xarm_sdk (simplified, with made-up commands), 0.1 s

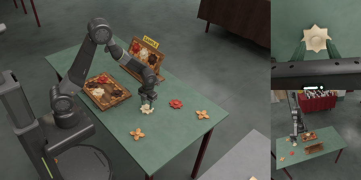R 487 -217 40, 0 0 -100, 18 -98 0, 50. Base. Camera -176 -945 1061, 46 58 -67, 79 -62 0
arm.set_servo_cartesian([487.0, -217.3, 40.0, -179.9, -0.1, 10.2])
arm.set_gripper_position(390)
base.move(0.0, 0.0, 0.0)

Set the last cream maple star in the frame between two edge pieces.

arm.set_servo_cartesian([487.2, -217.3, 28.1, -179.9, -0.1, 10.2])
